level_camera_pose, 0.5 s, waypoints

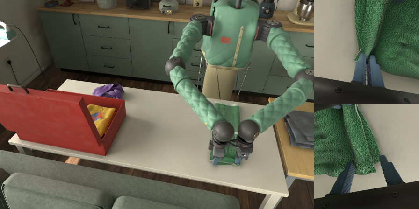R 288 915 708, 1 99 11, -20 11 -97, 50. L 395 920 697, 0 100 0, 21 0 98, 5. Base. Camera 1739, 0 64 77, 100 -1 0
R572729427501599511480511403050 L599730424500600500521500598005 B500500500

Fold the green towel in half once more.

R572729426501599511479511403054 L599731424499600500521500598003
